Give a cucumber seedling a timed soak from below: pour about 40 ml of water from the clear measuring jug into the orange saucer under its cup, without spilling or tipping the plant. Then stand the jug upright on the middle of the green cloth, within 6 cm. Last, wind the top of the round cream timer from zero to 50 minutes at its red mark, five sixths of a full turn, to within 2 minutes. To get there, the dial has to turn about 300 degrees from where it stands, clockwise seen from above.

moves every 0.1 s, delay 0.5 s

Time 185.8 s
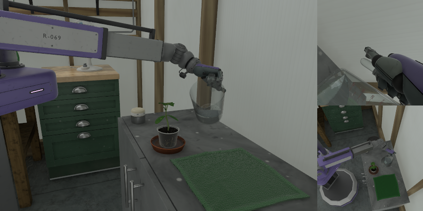C518 R555557466514571431599488507000t564596580i521530562m505527557r489524549l473533563e501519482

R501500459486515504500
R500500458490518502500
R499500459495520499500
R498500461500521496500
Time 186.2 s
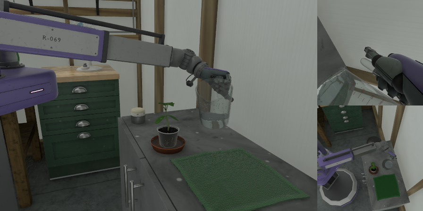C518 R558557454502551414600499502000t564596579i521530562m505527557r489525549l474533563e509525480

R497500466504521494500
R497500469506521492500
R497500473508520491500
R497500475509520491500
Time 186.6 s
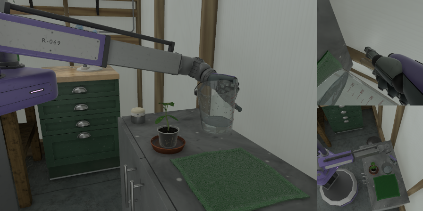C518 R558557438482535408598503482000t564596579i521530562m505527557r489525549l474533563e518530475

R497499478509519491500
R497500480509519491500
R497500481509519490500
R497500481510520490500
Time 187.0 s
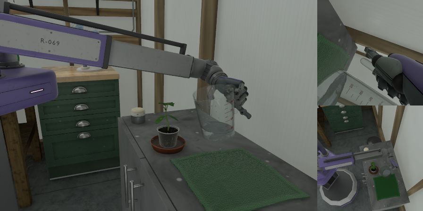C518 R556558425462542418590496456000t564596579i521530562m505527557r489525549l474533563e527529466

R497499482510520490500
R496499484509519490500
R496499485509520491500
R496499486509520491500
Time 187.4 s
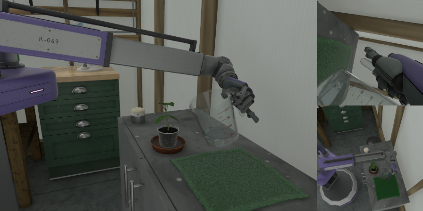C518 R555560418449556435575492435000t564596579i521530562m505527557r489525549l474533563e535525457

R497499487509520491500
R497500488508520491500
R496500488508520492500
R496500489509521493500
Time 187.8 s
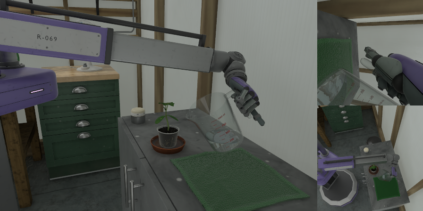C518 R553561412444571456555492417000t564596579i521530562m505527557r489525549l474533563e540520448

R495499489509521493500
R496499491509521493500
R495499491508521494500
R496500492508521494500
